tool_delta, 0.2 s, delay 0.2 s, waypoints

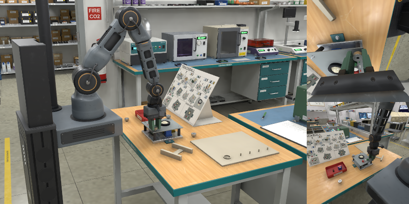R 7 581 1455, 0 100 0, -89 1 -46, 23. Base. Camera 666, 0 30 95, 100 0 0

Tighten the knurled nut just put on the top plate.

R500500499500500605492 B500500500
